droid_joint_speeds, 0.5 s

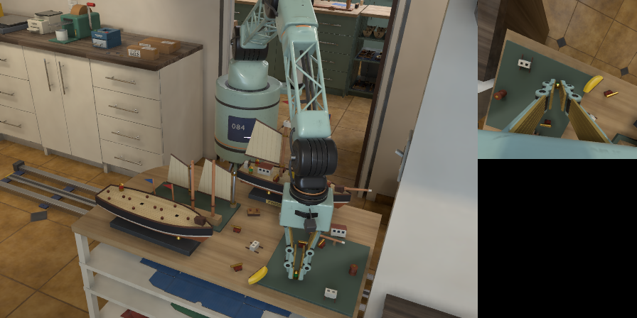R joints -16 61 72 0 47 16, 955 270 840, 0 0 -100, 0 -100 0, 13. Torso joints 157. Base. Camera 1814 217 1635, -87 -12 -49, -16 99 4

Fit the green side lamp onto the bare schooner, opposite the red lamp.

[0.01, -0.05, 0.01, 0.00, 0.04, -0.01, 1.00, 0.000, 0.000, 0.000, 0.000]
